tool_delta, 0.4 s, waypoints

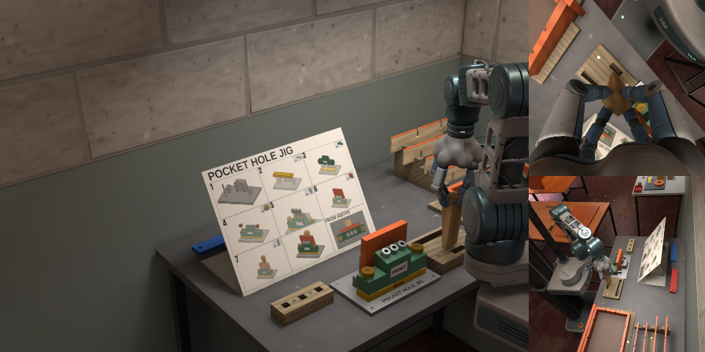R 414 749 1395, 0 100 0, -81 0 -59, 34, tips 0 -26 156, 24 0 156, 0 27 157, -23 0 155. Base. Camera 926, -2 44 90, 100 4 0

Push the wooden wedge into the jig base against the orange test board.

R436589480500500500486t500515493i478500489m500474486r519500490 B500500500
